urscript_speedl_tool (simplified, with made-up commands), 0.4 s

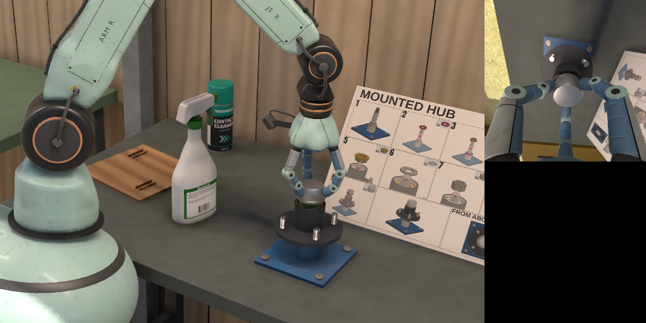R 146 695 1351, 0 100 0, 82 0 58, 43, tips 0 -26 145, 27 17 146, -26 17 146. Base. Camera 856, 1 43 90, 100 -2 0

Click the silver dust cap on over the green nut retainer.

speedl(in_tool([0.000, 0.000, 0.047, 0.00, 0.00, 0.00]), a=5)
rq_move(205)
set_thumb([0.000, 0.000, 0.000])
set_index([0.000, 0.000, 0.000])
set_middle([0.000, 0.000, 0.000])
set_base([0.000, 0.000, 0.000])
